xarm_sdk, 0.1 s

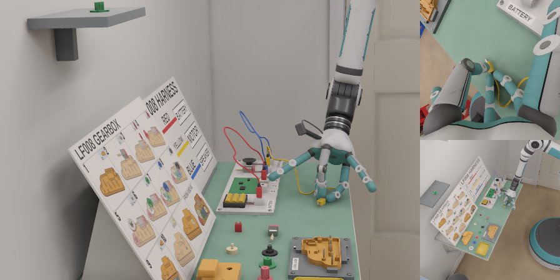R 583 36 21, 36 52 -78, -44 -64 -63, 13, tips 0 -14 145, 112 -36 130, 9 12 146, -9 12 146, -111 -36 130. Camera 1033 1455 521, -14 -96 -24, -99 15 -4
arm.set_servo_cartesian([582.7, 36.2, 21.0, -141.0, 0.0, -34.7])
arm.set_gripper_position(71)
arm.move_thumb(0.0, -14.2, 145.2)
arm.move_index(112.0, -36.4, 129.9)
arm.move_middle(8.7, 12.0, 145.5)
arm.move_ring(-9.0, 11.9, 145.5)
arm.move_little(-111.2, -36.1, 130.5)

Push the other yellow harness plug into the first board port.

arm.set_servo_cartesian([584.3, 41.9, 20.5, -141.1, 0.1, -32.9])
arm.set_gripper_position(20)
arm.move_thumb(0.0, -9.5, 143.3)
arm.move_index(106.7, -34.7, 134.2)
arm.move_middle(6.0, 7.6, 143.5)
arm.move_ring(-5.7, 7.8, 143.5)
arm.move_little(-105.4, -34.2, 135.4)
